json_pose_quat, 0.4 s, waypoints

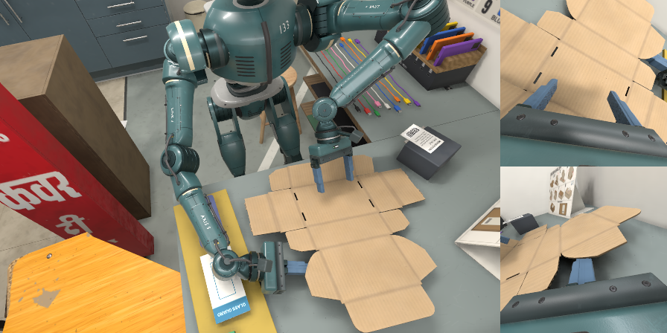R 668 -106 39, 33 92 -23, 94 -34 0, 0. L 486 63 66, 64 -6 -76, 11 -98 17, 95. Base. Camera 801 -260 724, -57 15 -81, 34 94 -7
{"right": {"position": [0.668, -0.106, 0.039], "rotation": [0.357, -0.642, -0.450, -0.508], "gripper": 0.000}, "left": {"position": [0.486, 0.063, 0.066], "rotation": [0.061, 0.935, 0.082, 0.339], "gripper": 0.095}, "base": [0.000, 0.000, 0.000]}

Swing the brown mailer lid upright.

{"right": {"position": [0.668, -0.105, 0.039], "rotation": [0.357, -0.642, -0.449, -0.508], "gripper": 0.004}, "left": {"position": [0.501, 0.052, 0.027], "rotation": [0.027, 0.932, -0.050, 0.357], "gripper": 0.100}}
